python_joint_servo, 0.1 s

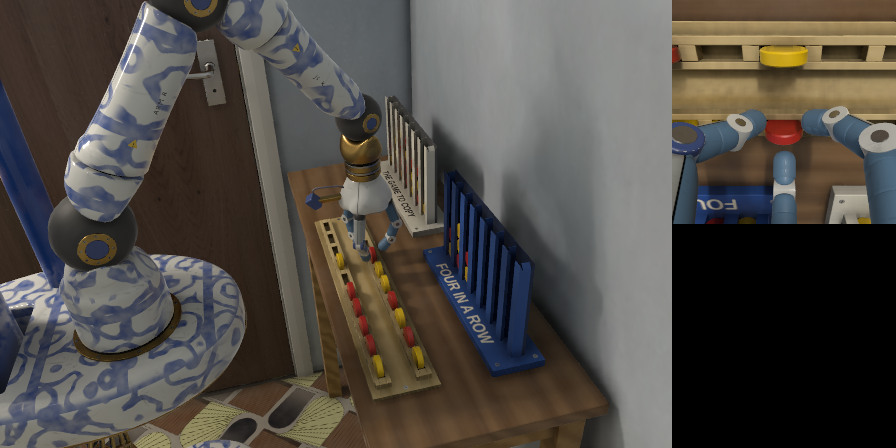R joints -13 29 6 113 -5 37 -39, 466 128 803, 1 0 -100, 50 87 1, 31, tips 0 -24 147, 20 12 147, -20 12 147. Torso joints 450. Base. Camera 287 -728 1425, 12 83 -54, 98 -20 -9
arm.servo_j([-0.220, 0.509, 0.103, 1.974, -0.083, 0.652, -0.675])
arm.gripper.move(0.031)
arm.move_thumb(0.000, -0.024, 0.147)
arm.move_index(0.020, 0.012, 0.147)
arm.move_middle(-0.020, 0.012, 0.147)
torso.move(0.450)
base.move(0.000, 0.000, 0.000)

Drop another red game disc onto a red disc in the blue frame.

arm.servo_j([-0.221, 0.516, 0.102, 1.974, -0.084, 0.644, -0.674])
arm.gripper.move(0.029)
arm.move_thumb(0.000, -0.021, 0.147)
arm.move_index(0.018, 0.011, 0.147)
arm.move_middle(-0.018, 0.010, 0.147)
